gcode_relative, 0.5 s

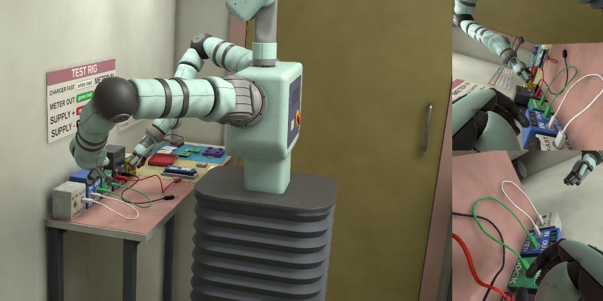R 436 -149 82, 41 -10 -91, 24 97 0, 8, tips 15 25 90, 15 54 91, 5 37 62. L 430 155 133, 42 -30 -86, 8 95 -30, 8, tips 15 -25 91, 15 -54 92, 6 -36 62. Base. Camera -278 1605 651, 22 -94 -25, -97 -24 6

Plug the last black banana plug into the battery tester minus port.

T1 G91 G1 X-24.2 Y2.0 Z-0.3 A0.1 B-0.1 C-20.3 S7.9
T2 G91 G1 X0.0 Y0.3 Z-0.1
